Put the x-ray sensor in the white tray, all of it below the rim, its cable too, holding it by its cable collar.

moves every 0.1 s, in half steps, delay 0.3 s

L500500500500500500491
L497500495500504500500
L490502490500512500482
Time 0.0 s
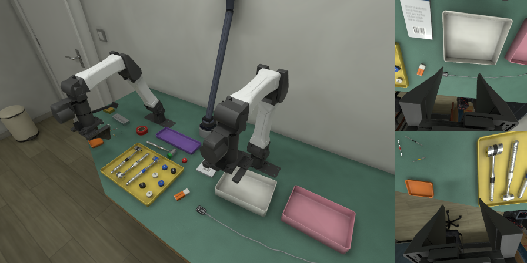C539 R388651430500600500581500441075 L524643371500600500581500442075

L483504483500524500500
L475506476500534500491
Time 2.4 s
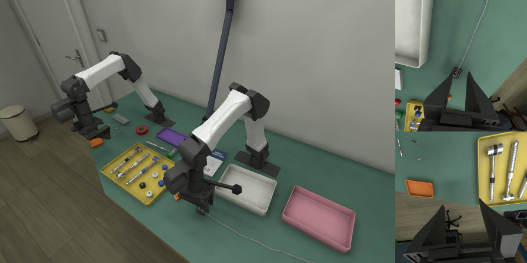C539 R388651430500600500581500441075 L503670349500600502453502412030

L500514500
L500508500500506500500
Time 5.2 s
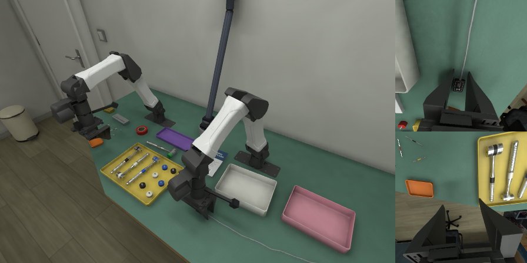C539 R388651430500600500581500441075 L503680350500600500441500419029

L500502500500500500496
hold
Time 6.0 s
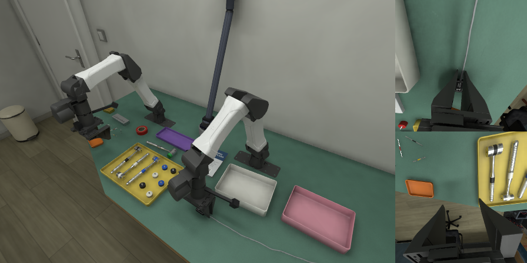C539 R388651430500600500581500441075 L503680350500600500441500419010

L500502500500500500497
hold
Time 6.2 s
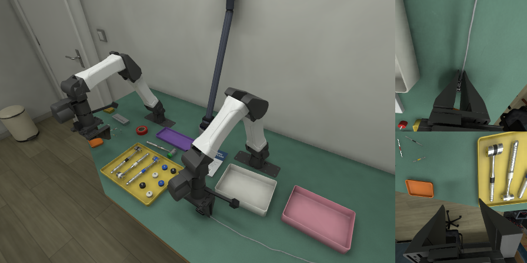C539 R388651430500600500581500441075 L503680350500600500441500419005

L503498500
L511482502500496500500
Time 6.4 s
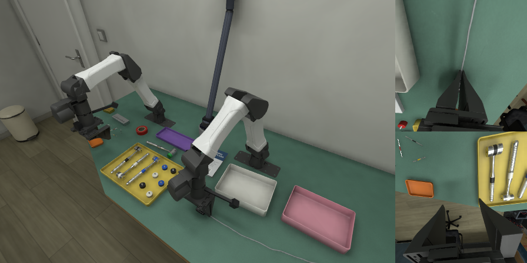C539 R388651430500600500581500441075 L503680350500600500441500419004

L524462503500490503500
L540434501496480505506
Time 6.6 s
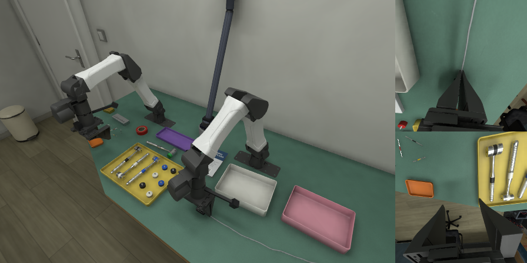C539 R388651430500600500581500441075 L503680350500600500441500419003

L552412505493474507500
L559400507489470513500
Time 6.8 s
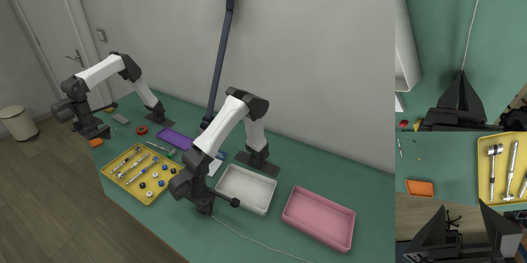C539 R388651430500600500581500441075 L505677350500600500443500418003

L561394510486470515500
L564392514484470519500
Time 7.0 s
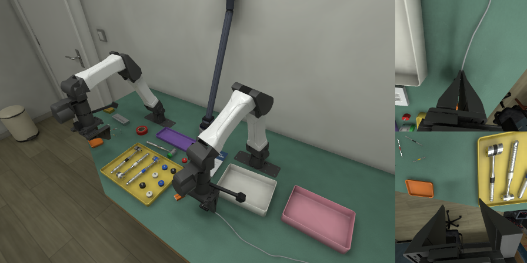C539 R388651430500600500581500441075 L509669350497600498450496414004

L562396518481470521500
L558396523477472523500
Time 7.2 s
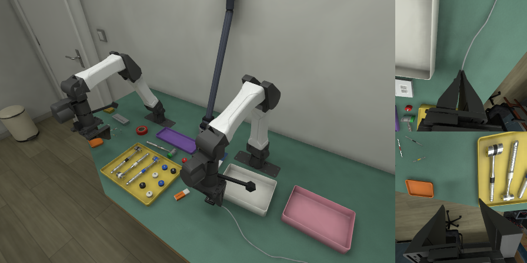C539 R388651430500600500581500441075 L516657351491599491461488409004

L551396527477476526500
L545396536477480526500
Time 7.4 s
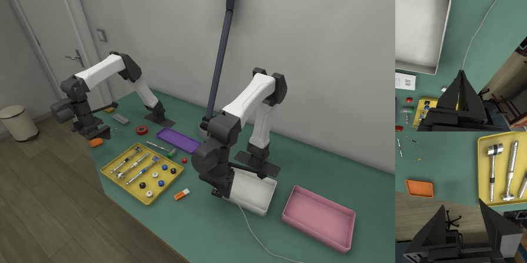C539 R388651430500600500581500441075 L520650351487598485468482407004

L538394547475482527500
L531396557476488529500
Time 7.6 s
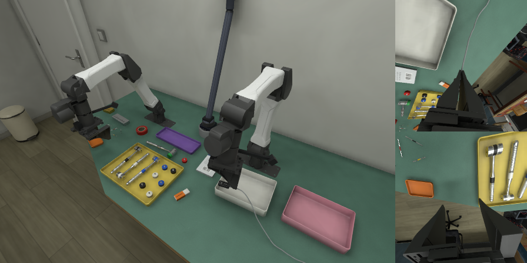C539 R388651430500600500581500441075 L525640354480595476477472407004

L526396565476492532500
L517400569477500533500
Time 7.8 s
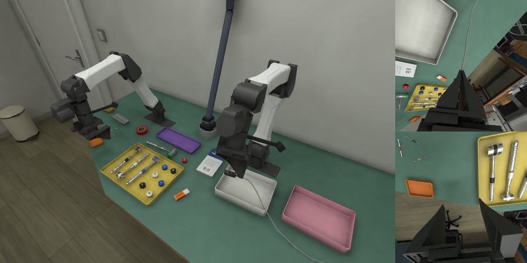C539 R388651430500600500581500441075 L529628359472589465487461409004

L509404572479508532500
L500410573483518532500
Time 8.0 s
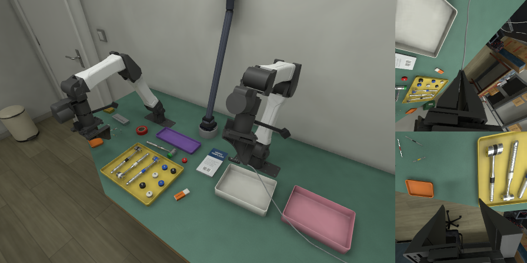C539 R388651430500600500581500441075 L531620363465585460491454411004

L492420572486524529500
L485430569490528527500
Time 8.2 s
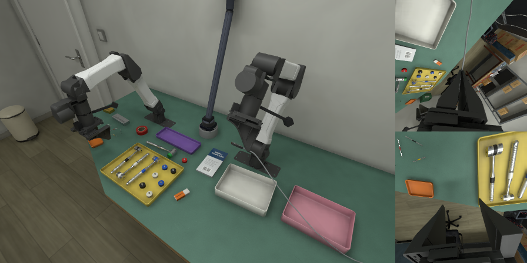C539 R388651430500600500581500441075 L531611369455577455495447415004

L482436564494530526500
L480442558497532524500
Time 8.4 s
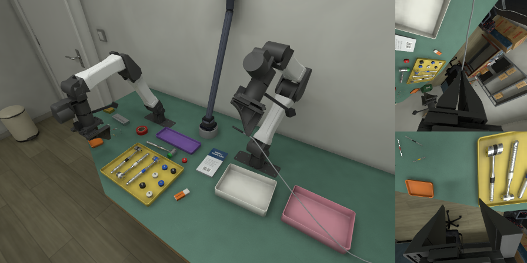C539 R388651430500600500581500441075 L531603376444570455494442419004

L478448555498534521500
L472452554502534520500
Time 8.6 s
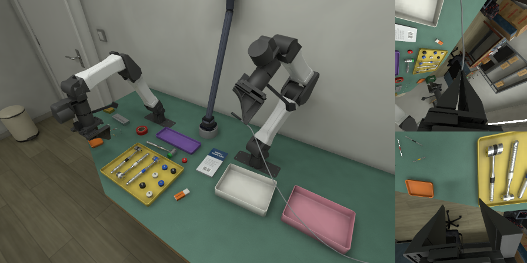C539 R388651430500600500581500441075 L528597382434563460490440421004

L467452553505534521500
L458450555506534523500
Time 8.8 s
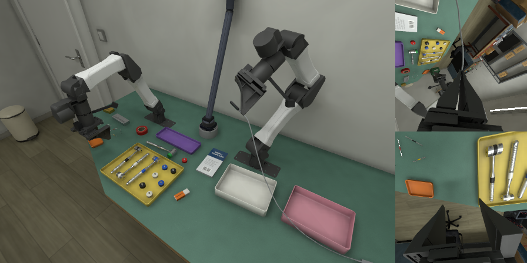C539 R388651430500600500581500441075 L526592387425558468485438423004

L448448554506534523500
L438442554507532524500
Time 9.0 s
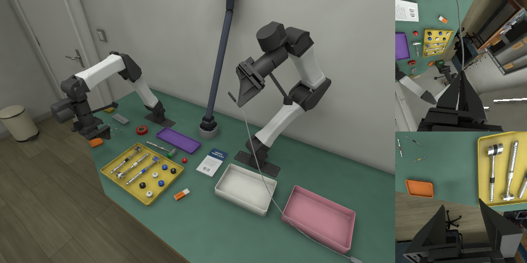C539 R388651430500600500581500441075 L523588392419554477480438424004

L426438555510530525500
L418438553512526524500
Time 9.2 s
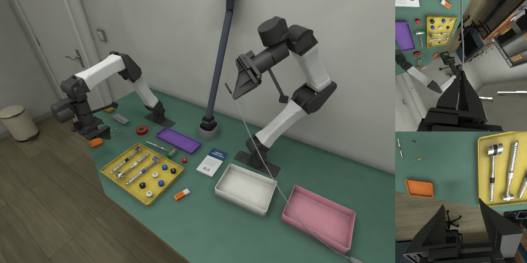C539 R388651430500600500581500441075 L519583398413548489476438425004

L412440553513520522500
L408444550514516520500
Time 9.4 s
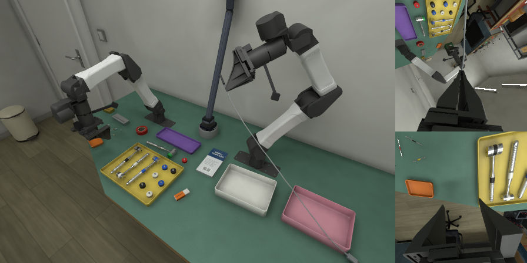C539 R388651430500600500581500441075 L511576404408540501473439425004

L412450545513512518500
L414456541513510515500
